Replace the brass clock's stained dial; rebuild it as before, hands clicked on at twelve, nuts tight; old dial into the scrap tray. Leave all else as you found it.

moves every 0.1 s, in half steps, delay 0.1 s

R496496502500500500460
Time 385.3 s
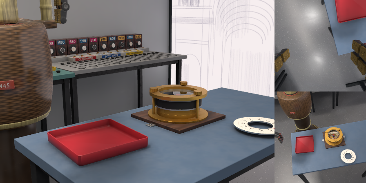C514 R445507405500600500591500542132e405382486

R506500511500504500460
R520506528499510498460
R537514551499516498500
R554518571500522500460
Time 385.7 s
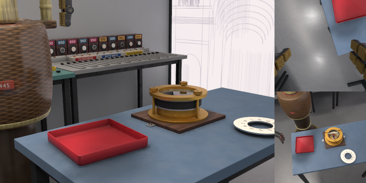C514 R448508408500600500593500538125e406382487

R564522581500528500460
R566524585500530500460
R565524583499528498460
R563524582501528497460
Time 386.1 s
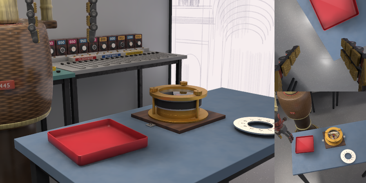C514 R462514425499600499598501518090e412381494

R563524582502528499460
R564524584502528499462
R565526583501528497500
R567524582501530497500
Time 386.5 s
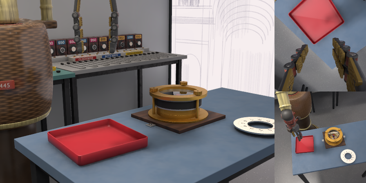C514 R476520442499600499600501497053e420381501

R565524583502530499500
R565524583502528499500
R564524584501528497500
R563524582501530497500
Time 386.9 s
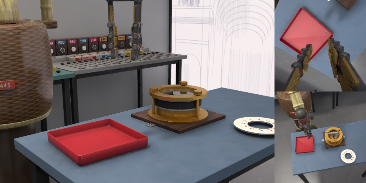C514 R489525458499600500598501478038e429383507

R564522581501530497500
R567522582501528497500
R565524583502528499500
R564524584502528499500
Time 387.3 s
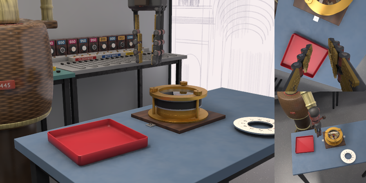C514 R506532477500600499590500456038e438387514

R564522581499528498500
R562522580499528498500
R552518567501524497500
R537512548502518499500
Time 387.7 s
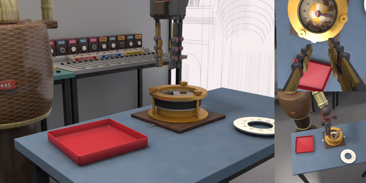C514 R518537492499600499580500440038e448393522

R519506526502510499500
R506500511501504497500
hold
hold
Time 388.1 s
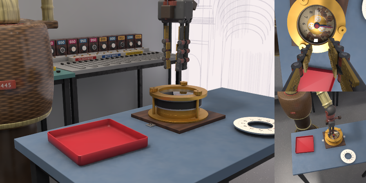C514 R524539499500600499574500433038e452396525

hold
hold
hold
R495494503
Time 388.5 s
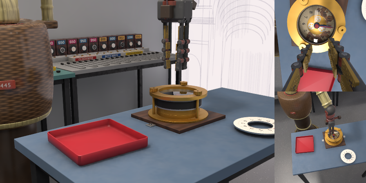C514 R524539499500600499574500433038e452396525

R495492503
hold
hold
hold
R509504495500520500500
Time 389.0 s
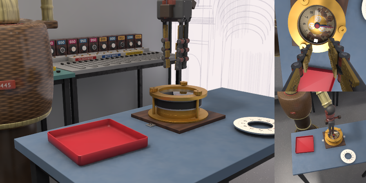C514 R524539499500600499574500433038e452395525

R524514489500542500500
R540524485500566500500
R550530482500582500500
R550532482500590500500
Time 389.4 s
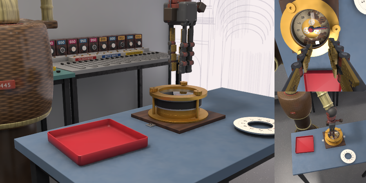C514 R527541498500600500559500419038e456400524

R545530482499588498500
R534522486498566496500
R521516493498542496500
R510506497499520498500
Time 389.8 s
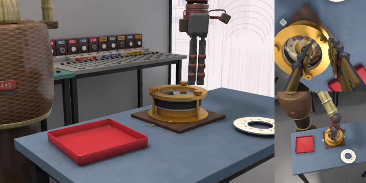C514 R539549493499600500496500400038e463411521

hold
hold
hold
hold
R496506502
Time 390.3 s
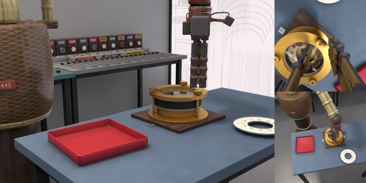C514 R541550493499600500488500401038e464413521

R498514501
R498522501
R498520501499500498477
R496516502
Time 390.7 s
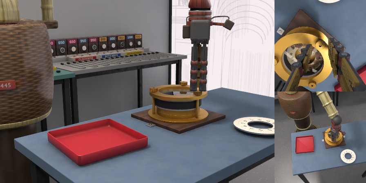C514 R541554493499600500488500401038e465415520

R496508502
hold
R496498500
hold
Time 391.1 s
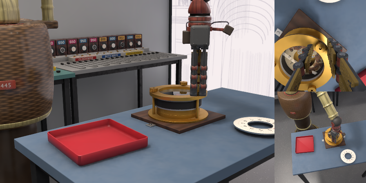C514 R541557493500600499488499401029e465417520

hold
hold
hold
R497496499500450500490
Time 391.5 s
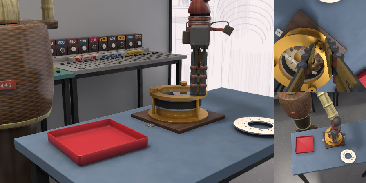C514 R541557493500600500488500401023e465417520

R497496499500400500500
R497496499500380500500
R497496499500378500500
R497496499500376500500
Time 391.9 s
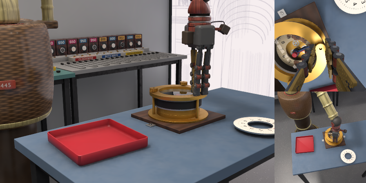C514 R541557493500600500543500409022e465417520

R498496501500376500500
R498496501500376500500
R498496501500376500500
R498496501500376500500
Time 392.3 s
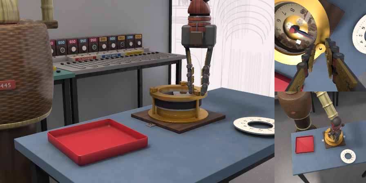C514 R541557493500600500594500466022e465417520

R496496502500378500500
R496496502500378500500
R496496502500378500500
R496496502500378500500
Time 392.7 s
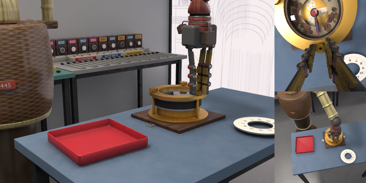C514 R541557493500600500579500562022e465417520

R496496502500378500500
R496496502500376500500
R495496503500376500500
R495496503500378500500
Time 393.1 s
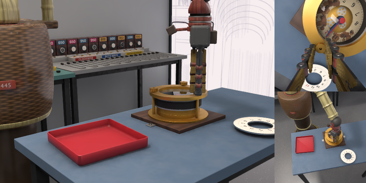C514 R541557493500600500501500600022e465417520

R495496503500378500500
R495496503500378500500
R495496503500378500500
R494496501500378500500
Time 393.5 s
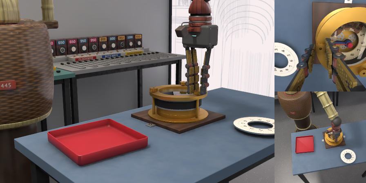C514 R541557493500600500422500563022e465417520

R494496501500376500500
R494496501500376500500
R494496501500378500500
R494496501500378500500
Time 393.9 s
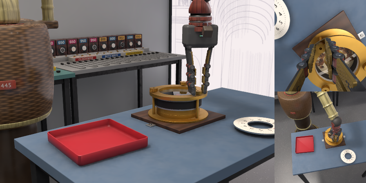C514 R541557493500600500402500478022e465417520

R496496500500386500510
R496496500500426500500
R496496500500468500500
hold
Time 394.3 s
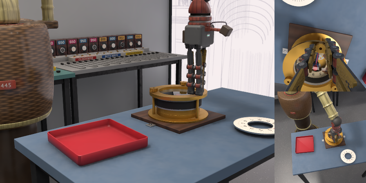C514 R541557493500600500444500417022e465417520

hold
hold
hold
hold
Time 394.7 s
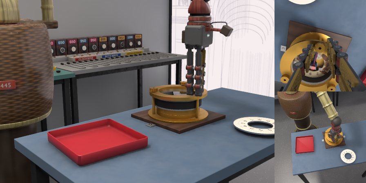C514 R541557493499600500447500415032e465417520

hold
R496494502500550500500
R496494500500600500500
R497496499499622498500
R498496501499622498500
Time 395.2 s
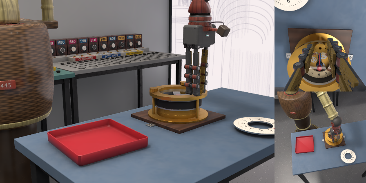C514 R541556493499600500421500439032e465417520

R496496502500622500500
R496496502500622500500
R498496501500624500500
R498496501500624500500
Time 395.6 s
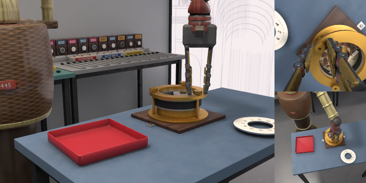C514 R541557493500600500403500523032e465417520

R496496500500622500500
R496496500500622500500
R496496502500624500500
R496496502500624500500
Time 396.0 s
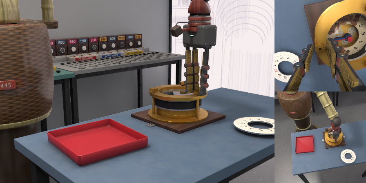C514 R541557493500600500458500591032e465417520

R496496502500622500500
R498496501499622498500
R496496502499622498500
R496496502502622499500
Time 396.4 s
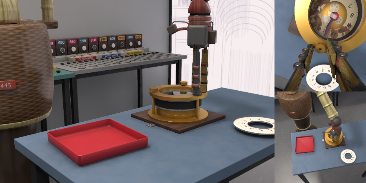C514 R541557493500600500545500589032e465417520

R497494499502624499500
R497496499500624500500
R496496502500622500500
R496496502500622500500
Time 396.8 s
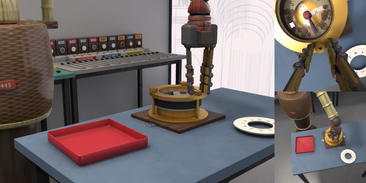C514 R541557493500600500598500520032e465417520

R496496502500622500500
R496496502500622500500
R496496502500624500500
R496496500500624500484
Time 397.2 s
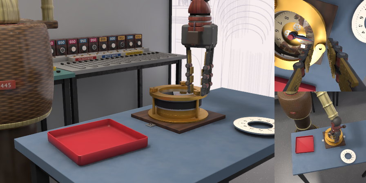C514 R541557493500600500577500436032e465417520

R496496500499622498500
R496496502499614498500
R496494502500572500500
R498494501500528500500
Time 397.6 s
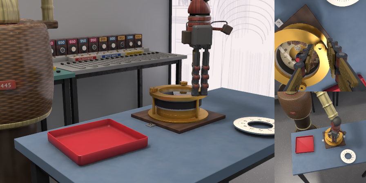C514 R541557493500600500500500400028e465417520

hold
hold
R498496501500500500492
hold
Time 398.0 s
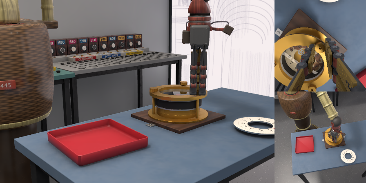C514 R541557493499600500487500401023e465417520

Re512504498
hold
hold
R498496501499450498500
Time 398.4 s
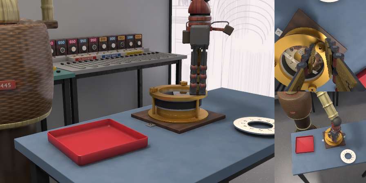C514 R541557493499600500487500401022e465417520

R498494501500400500500
R498494501500378500500
R498494501499378498500
R498494501500378500500
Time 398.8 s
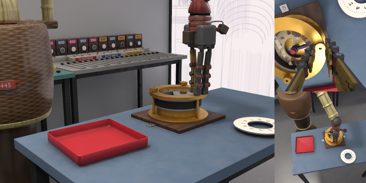C514 R541557493499600500553500415022e465417520

R496494502500376500500
R496494502502376499500
R497494504502378499500
R497494504500378500500
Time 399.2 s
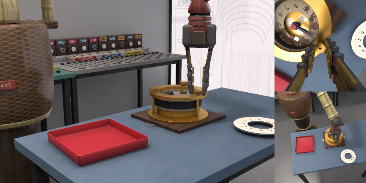C514 R541557493500600500597500478022e465417520

R496494505500378500500
R495494503500378500500
R495494503500378500500
R495494503500376500500
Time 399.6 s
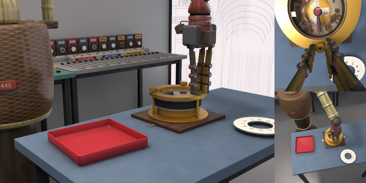C514 R541557493500600500571500570022e465416520

R495494503500376500500
R495494503500378500500
R494494501500378500500
R494494501500378500500
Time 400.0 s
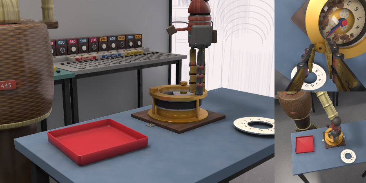C514 R541556493501600500489500599022e465416520

R494494501498378501500
R494494501498378501500
R494494501498378501500
R496494500498378501500
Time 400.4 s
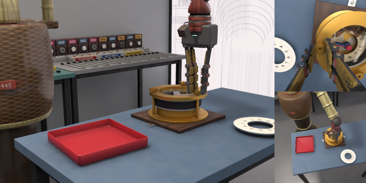C514 R541556493500600500422500563022e465417520

R496494500498376501500
R495494498500376500500
R496494500500378500500
R497494499498378501500
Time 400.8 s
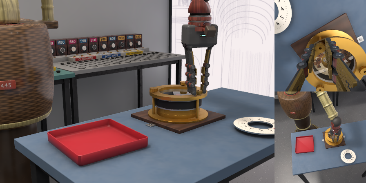C514 R541556493500600501405500468022e465417520

R497494499497386499510
R497494499499426498500
R497494499500468500500
hold
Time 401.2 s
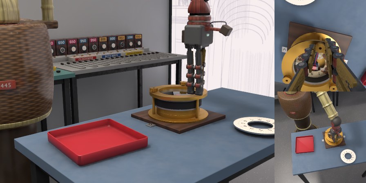C514 R541556493500600500444500417022e465417520

hold
hold
hold
hold
hold
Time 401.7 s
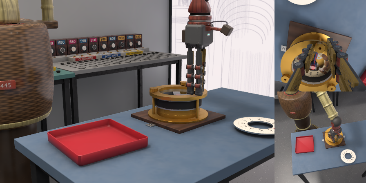C514 R541556493499600500447500415033e465417520

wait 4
R496496502500550500500
R496496502500600500500
R496496502500620500500
R496494500500622500500
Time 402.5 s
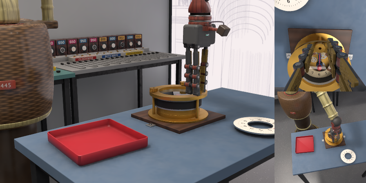C514 R541556493499600500421500439033e465417520

R496494500500624500500
R496496502500624500500
R496496502500622500500
R498496501498622501500
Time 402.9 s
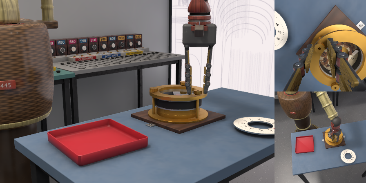C514 R540556493500600501401500513033e465417520

R498496501500622500500
R496496502500622500500
R496496500500624500500
R496496500500624500500
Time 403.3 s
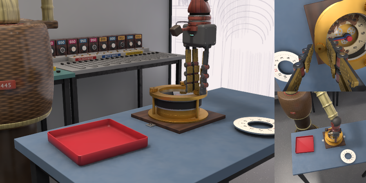C514 R541556493500600500458500591033e465417520

R496496502500622500500
R498496501500622500500
R498496501500622500500
R496496502500624500500
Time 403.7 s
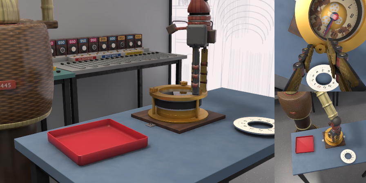C514 R541556493500600500545500589033e465417520

R496496502500624500500
R496494502499622498500
R496494500499622498500
R496496500500622500500
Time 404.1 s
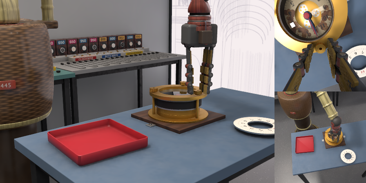C514 R541556493500600500598500520033e465417520

R498496501500624500500
R498496501500624500500
R496496502500622500500
R496496500499622498484
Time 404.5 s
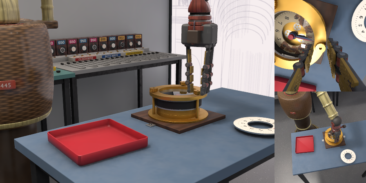C514 R541556493499600500576500436033e465417520

R496496502499622498500
R496496502500614500500
R496496502500574500500
Re511504494
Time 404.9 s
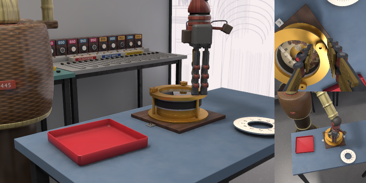C514 R540556493499600500500500400033e465417520

hold
hold
hold
hold
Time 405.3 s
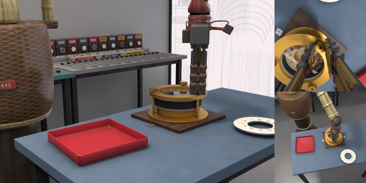C514 R540556493499600500487500401023e465416520

R497496499500450500490
R497494499500400500500
R497494499500380500500
R498494501500378500500
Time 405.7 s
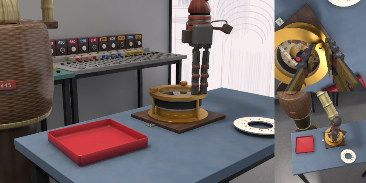C514 R540556493499600500522500403023e465417520

R498494501500378500500
R496494502500378500500
R496494502500376500500
R497494504500376500500
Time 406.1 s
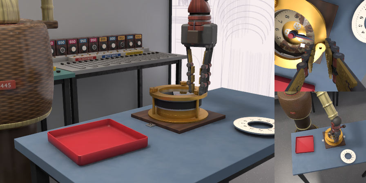C514 R540556493500600499590500456023e465416520

R496494505500378500500
R496494505500378500500
R495492503501376502500
R495492503501376502500
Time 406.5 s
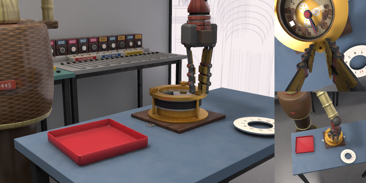C514 R541556493501600499590500543022e465416520

R495492503501378502500
R493492504500378500500
R493492504500378500500
R493492504499376503500
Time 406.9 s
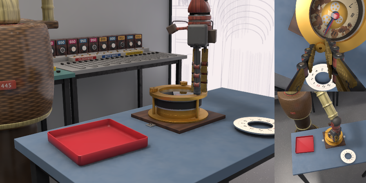C514 R541556493501600500522500598022e464416520

R493492504499376503500
R492492502498376501500
R492490502500378500500
R492490502498378501500
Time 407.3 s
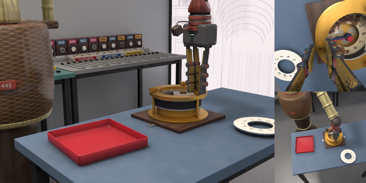C514 R541556493501600500446500584022e464416520

R492490502498378501500
R494490501498376501500
R493490499498376501500
R493490499498378501500
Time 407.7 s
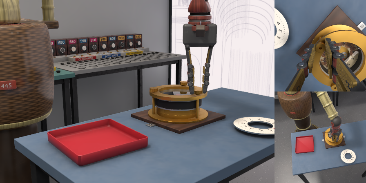C514 R541556493500600500400500499022e464416520

R493490499498378501500
R493490499500386500500
R495490498500426500500
R496490500498472501500
